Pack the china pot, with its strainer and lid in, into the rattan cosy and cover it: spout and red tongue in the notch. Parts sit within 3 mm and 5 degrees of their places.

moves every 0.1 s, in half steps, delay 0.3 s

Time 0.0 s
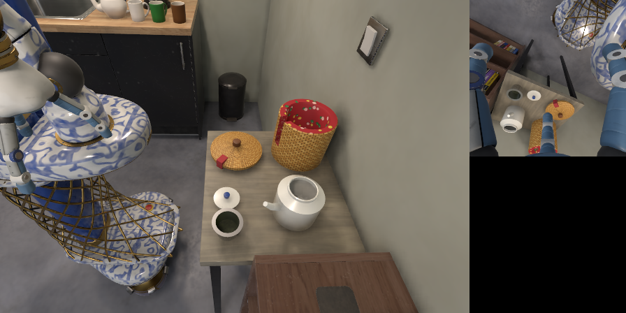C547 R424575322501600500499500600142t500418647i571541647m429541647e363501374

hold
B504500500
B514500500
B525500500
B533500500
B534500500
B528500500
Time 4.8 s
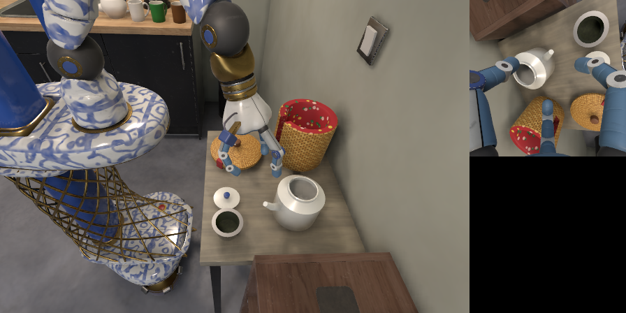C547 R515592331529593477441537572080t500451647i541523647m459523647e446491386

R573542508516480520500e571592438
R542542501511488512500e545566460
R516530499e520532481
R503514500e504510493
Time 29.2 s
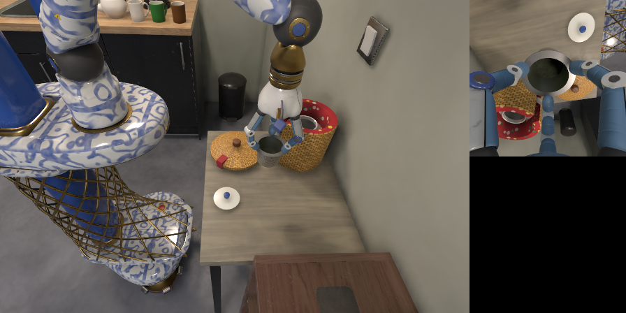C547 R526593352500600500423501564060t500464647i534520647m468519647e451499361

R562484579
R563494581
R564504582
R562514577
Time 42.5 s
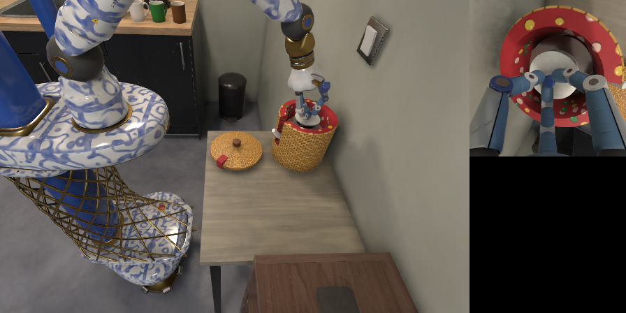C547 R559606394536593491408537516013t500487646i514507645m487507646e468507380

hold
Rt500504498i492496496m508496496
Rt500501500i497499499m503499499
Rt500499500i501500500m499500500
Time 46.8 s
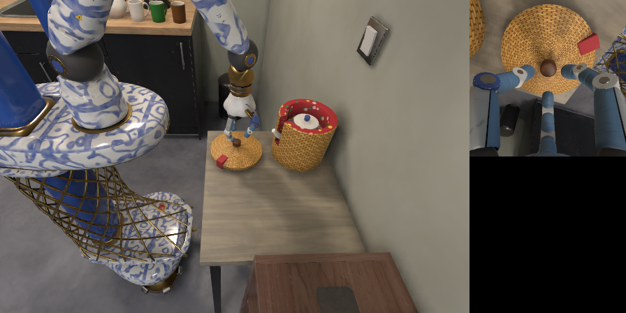C547 R507627392500600500400500509041t500472646i525514647m475514647e460501372

R500520500
R499510499
hold
R500500500
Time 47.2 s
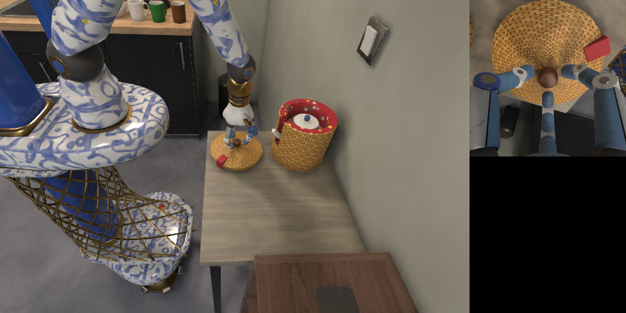C547 R507635393501600500400501509041t500472646i525514647m475514647e464505372

hold
Rt500503500i497498500m503498500
Rt500505500i495497500m505497500
hold
Rt500505500i495497500m505497500
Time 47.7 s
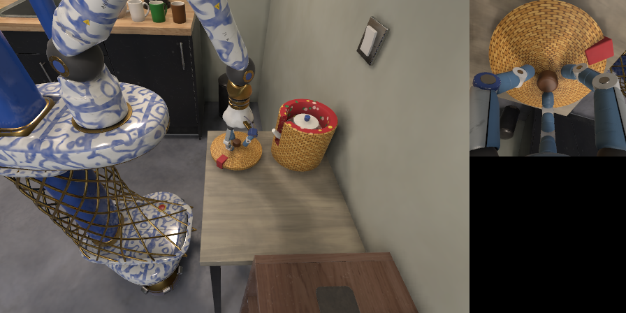C547 R506636392501600500400501509041t500472646i525514647m475514647e465506373

Rt500505500i495497500m505497500
Rt500505500i495497500m505497500
Rt500499500i499499500m505497500
Rt500504498i494496497m505497497
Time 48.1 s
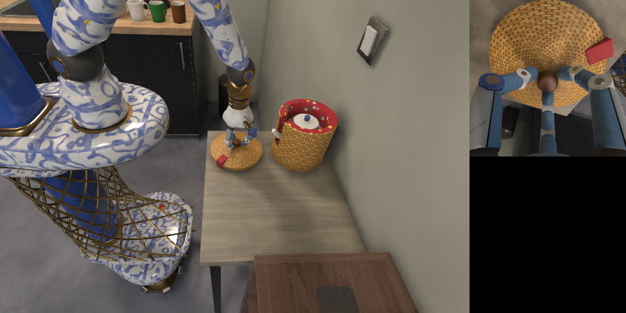C547 R507636392501600500400501509029t500477646i520511647m480512647e465506373

Rt500514494i482490490m516491491
Rt500519491i477487486m521488486
Rt500517492m520489488
Rm520488488
R500498500i479487487
R500496500
R500492500
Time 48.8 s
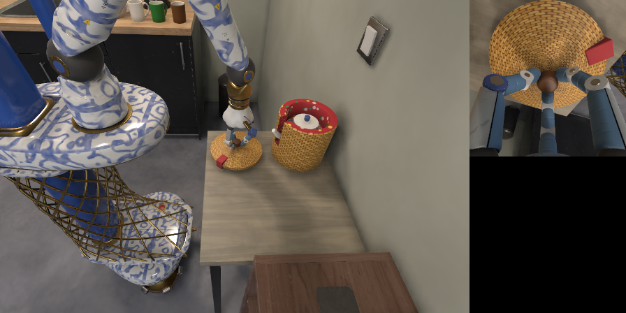C547 R507636392501600500400501509021t500481646i516510647m485509646e465506373

R500486500
R500480500
R500474500
R499474499t500517492i478486486m521488487
R499482499t500520490i475484483m524486484
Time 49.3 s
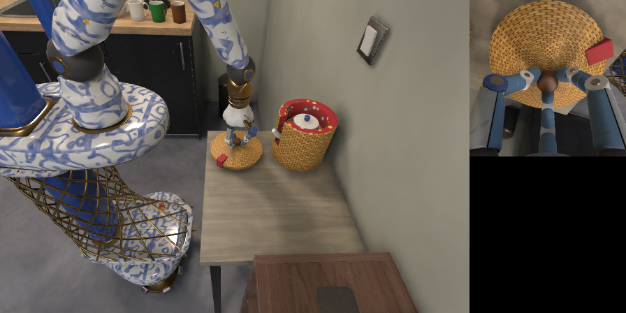C547 R507635392501600500400501509021t500481646i516510647m485509646e464505372

Rt500522488i473483481m526485482
Rt500523488i471483480m527484481
hold
R500494500
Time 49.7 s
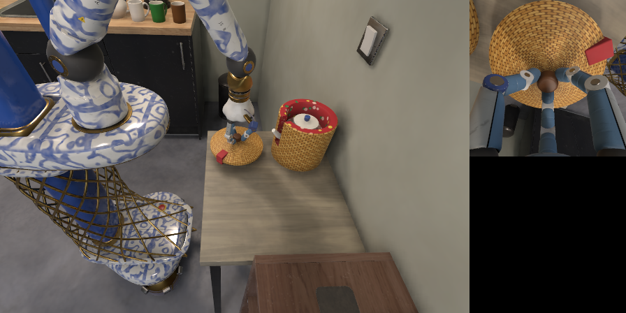C547 R506630392501600500400501509021t500481646i517510647m485509646e461503372

R500474500
R500448500
R500420500
R500400500500502500500
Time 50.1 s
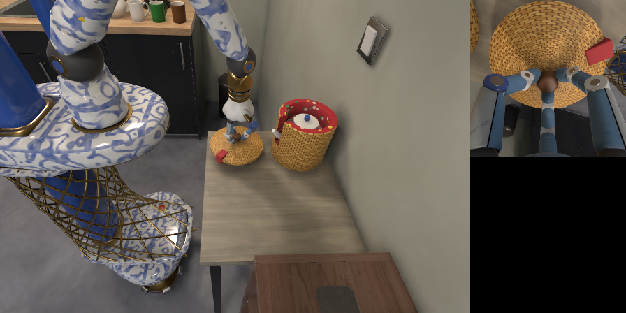C547 R506630392501600500400501509021t500481646i516510647m485509646e461502372

R500392500500504500500
R503388500500506500500
R508388500499508501500
R521394502500512503500i472482480
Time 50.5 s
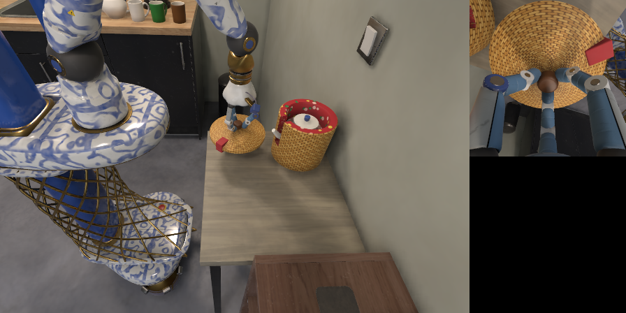C547 R506614392501600500400501509021t500481646i516510647m485509646e450495372

R555422503501520501500
R588454502500530500500
R607484503499536501500
R613500506499536501500
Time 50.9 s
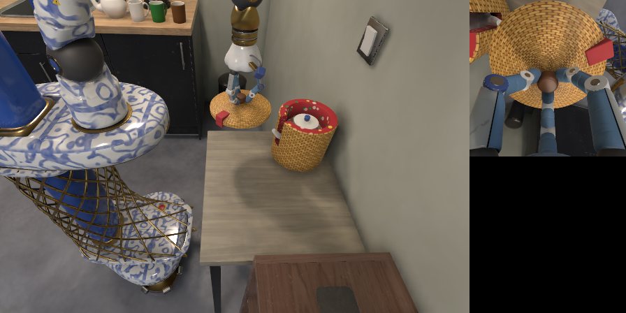C547 R508593392502600500401502514021t500481646i516510647m485509646e438489376

R614506504499536499500
R612510504499536499500
R606514504499534499500
R600520504500530497500
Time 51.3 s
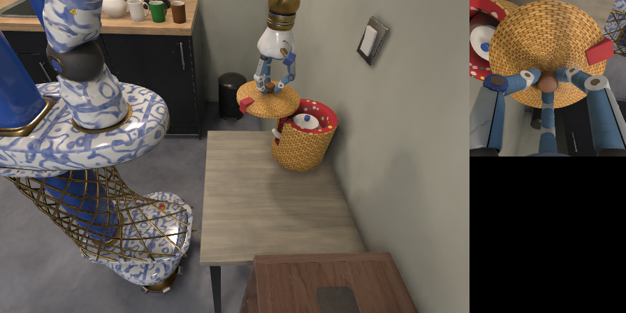C547 R526584393500600499407500536021t500481646i516510647m485509646e454497374

R575524503500520497500
R548524501499510499500
R524516502
R508504500500502497500
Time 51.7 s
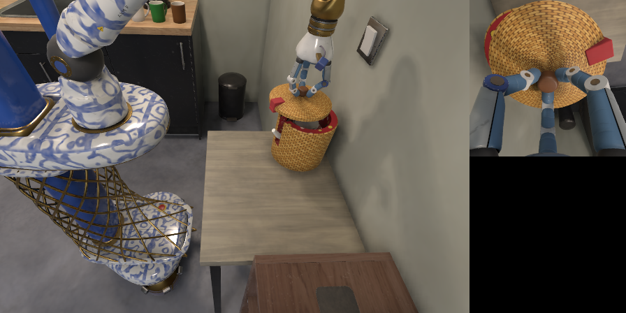C547 R552587394499600499420500560021t500481646i516510647m485509646e474514378

hold
R499498499
R500502500
R500510500499498499500
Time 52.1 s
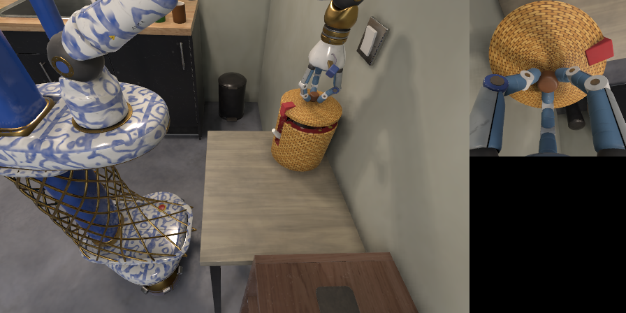C547 R559591394500600499423500564021t500481646i516510647m485509646e479521380

R500520497
R501522499
R500520500
R499516501
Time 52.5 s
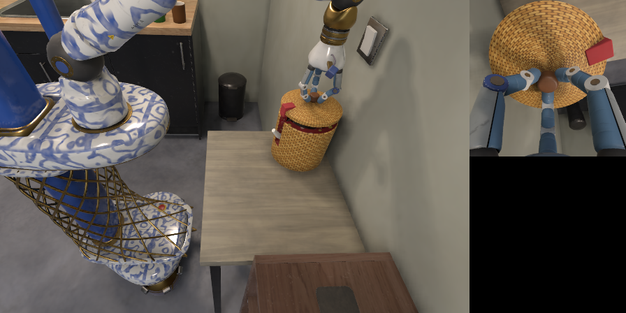C547 R559592394501600499423501564021t500481646i516510647m485509646e479521380

R500512500
hold
R500500500
hold
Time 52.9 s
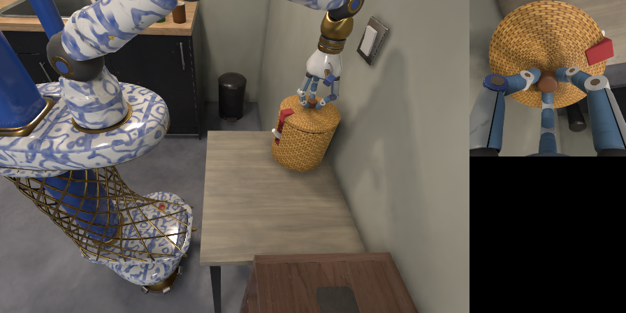C547 R559597394501600498423502564021t500481646i516510647m485509646e479522379

hold
Rt500512495i485490492m515492492
R500496500t500499500i499500500m501500500
R500494500i501500500m499500500
R500490500t500499500i501501500m499501500
R499478499t500499499i501501499m499501499
R500466500t500498499i502501499m498501499
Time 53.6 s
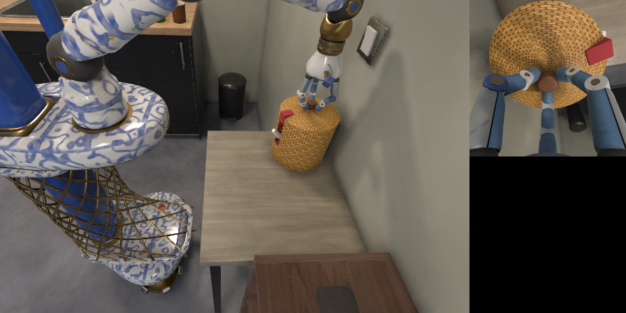C547 R559597394501600498423502564023t500480647i517510647m484509647e480522379

R500454500t500492500i507504500m492504500
R496446501t500487500i511506500m488507500
R483442500500500492500t500483500i514508500m485509500
R469442499502500482500t500482500i516509500m484509500
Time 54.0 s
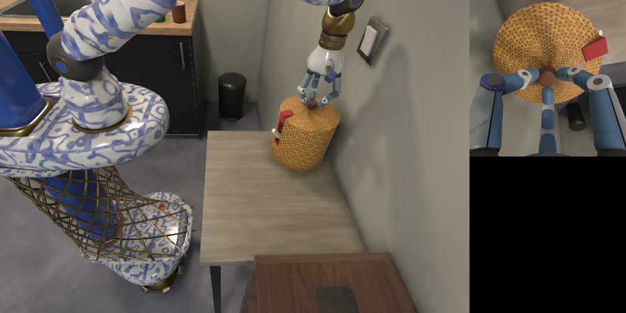C547 R559593394501600498423502564027t500478646i519511647m482511646e479521380

R445450497502500468500t500484500i515508500m485508500
R428464497502498459500t500491500
R418474495504498455500
R418482495504500455500
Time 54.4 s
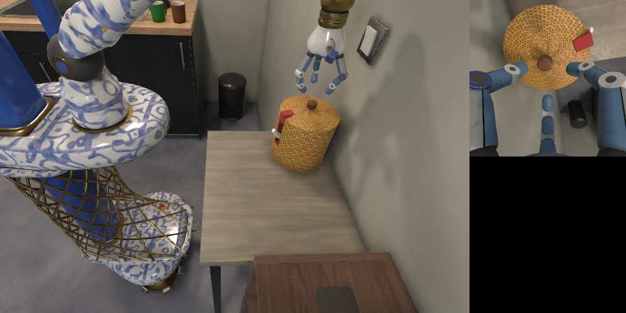C547 R556581394508600499423507564062t500459646i533520647m467519646e472511378

R422484497504500458500m499501500
R429486498504500460500
R445490497504500469500
R465494498501500480500
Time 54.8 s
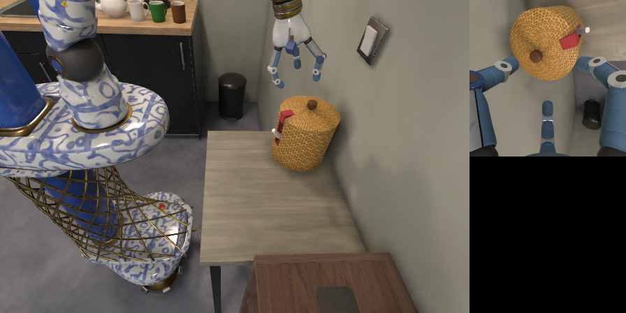C547 R541574393540592501429530564083t500450646i543525647m457524646e441489378

R483498500500500492500
R494500500
hold
R501500499500500500500
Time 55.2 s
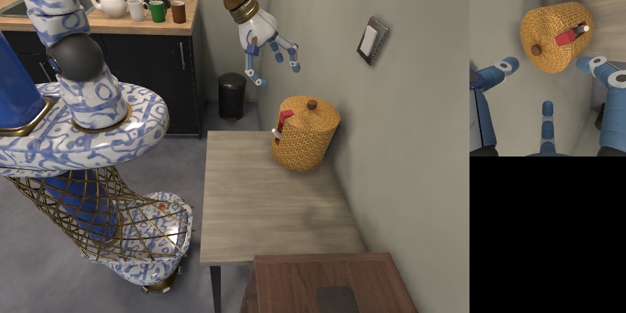C547 R530571393561579502438546564083t500450646i543525647m457525646e420483387

hold
hold
hold
hold
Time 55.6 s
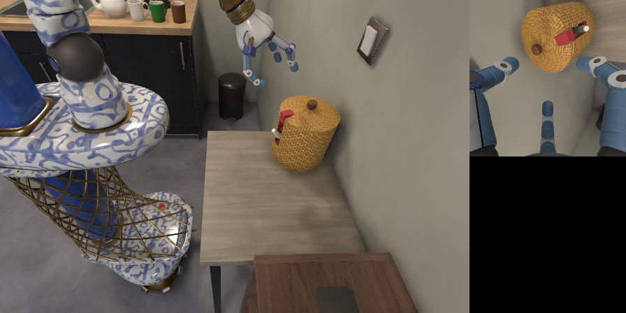C547 R529571393562579502439546565083t500450646i543525647m457525646e419483387

hold
hold
hold
hold
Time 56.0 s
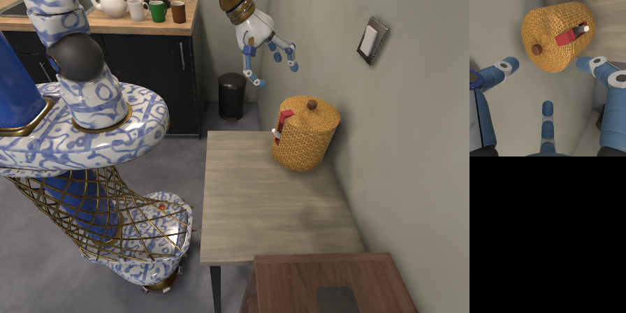C547 R529571393562579502439546564083t500450646i543525647m457525646e419483387

hold
hold
hold
hold
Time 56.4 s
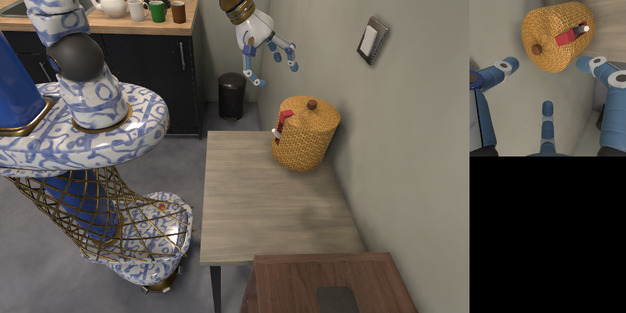C547 R529571393562579502439546564083t500450646i543525647m457525646e419483387

done
